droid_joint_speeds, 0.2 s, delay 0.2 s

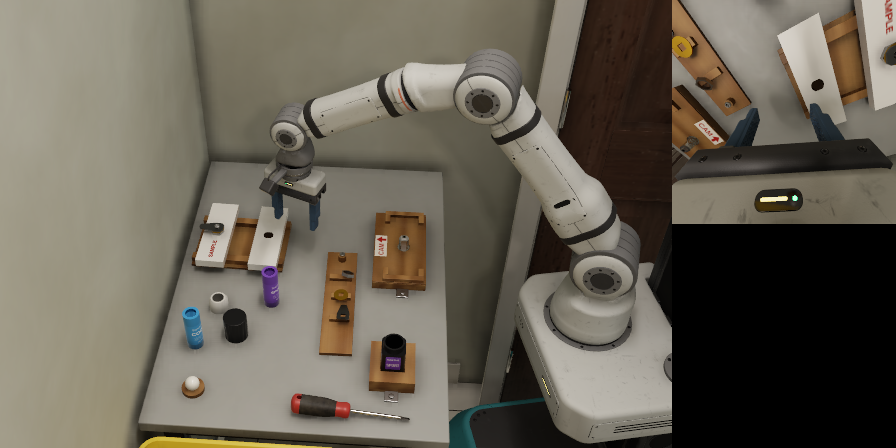R joints 26 33 88 0 59 -82, 589 -256 87, 0 0 -100, 83 -56 0, 68. Torso joints 382. Camera 695 1016 1262, -11 -72 -68, -99 14 0

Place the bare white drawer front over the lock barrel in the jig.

[-0.03, 0.22, -0.27, 0.00, 0.05, -0.43, 0.39, 0.000]
